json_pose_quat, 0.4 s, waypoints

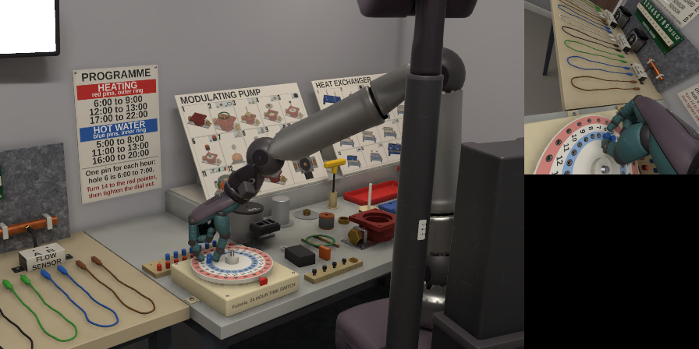R 305 378 68, 0 0 -100, 42 91 0, 5, tips 15 32 124, 15 62 126, 7 42 68, -10 40 61, -21 39 55. Base. Camera -823 703 585, 89 -35 -28, -36 -93 1
{"arm": {"position": [0.305, 0.378, 0.068], "rotation": [0.000, 0.215, 0.977, -0.002], "gripper": 0.005, "thumb": [0.015, 0.032, 0.124], "index": [0.015, 0.062, 0.126], "middle": [0.007, 0.042, 0.068], "ring": [-0.010, 0.040, 0.061], "little": [-0.021, 0.039, 0.055]}, "base": [0.000, 0.000, 0.000]}

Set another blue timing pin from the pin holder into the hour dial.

{"arm": {"position": [0.341, 0.393, 0.098], "rotation": [0.002, 0.248, 0.969, 0.000], "gripper": 0.007, "thumb": [0.015, 0.031, 0.125], "index": [0.015, 0.062, 0.125], "middle": [0.006, 0.043, 0.073], "ring": [-0.010, 0.041, 0.065], "little": [-0.021, 0.039, 0.058]}}
